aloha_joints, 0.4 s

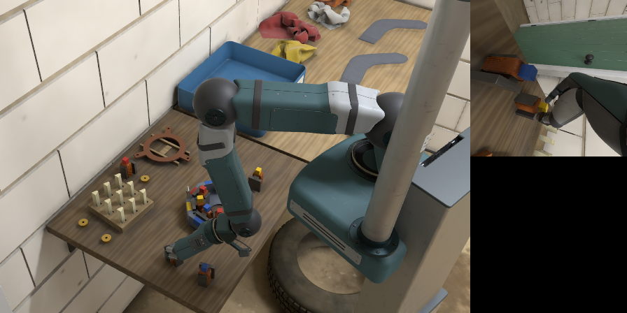R joints -44 82 116 -75 -60, 389 294 70, 71 -3 -70, 3 100 0, 14, tips 15 27 124, 15 67 125, 7 43 75. Torso joints 903. Base. Camera -327 785 1214, 53 -50 -68, -66 -75 5
[-0.776, 1.436, 2.029, -1.302, -1.040, 0.14, 0.015, 0.027, 0.124, 0.015, 0.067, 0.125, 0.007, 0.043, 0.075, 0.903, 0.000, 0.000, 0.000]

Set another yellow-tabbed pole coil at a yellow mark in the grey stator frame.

[-0.776, 1.437, 2.028, -1.301, -1.040, 0.05, 0.015, 0.033, 0.124, 0.016, 0.061, 0.125, 0.007, 0.043, 0.075, 0.903, 0.000, 0.000, -0.001]
